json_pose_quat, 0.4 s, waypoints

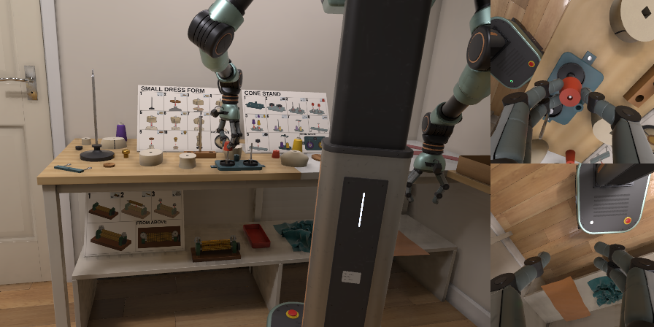R 111 -245 767, 0 0 -100, 0 100 0, 59, tips 0 -39 145, 12 38 146, -12 38 146. L 270 411 855, 0 1 -100, 64 77 1, 20, tips 0 18 145, 12 -19 146, -12 -19 146. Base. Camera -1035 200 1151, 96 10 -27, 12 -99 6
{"right": {"position": [0.111, -0.245, 0.767], "rotation": [0.001, 0.000, -1.000, 0.000], "gripper": 0.059, "thumb": [0.000, -0.039, 0.145], "index": [0.012, 0.038, 0.146], "middle": [-0.012, 0.038, 0.146]}, "left": {"position": [0.270, 0.411, 0.855], "rotation": [0.000, 0.342, 0.940, 0.004], "gripper": 0.020, "thumb": [0.000, 0.018, 0.145], "index": [0.012, -0.019, 0.146], "middle": [-0.012, -0.019, 0.146]}, "base": [0.000, 0.000, 0.000]}

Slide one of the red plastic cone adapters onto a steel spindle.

{"right": {"position": [0.112, -0.246, 0.767], "gripper": 0.060}, "left": {"position": [0.270, 0.411, 0.818], "rotation": [0.003, 0.339, 0.941, 0.004], "gripper": 0.005, "thumb": [0.000, 0.009, 0.141], "index": [0.012, -0.011, 0.143], "middle": [-0.012, -0.011, 0.144]}, "base": [0.000, 0.000, -0.001]}
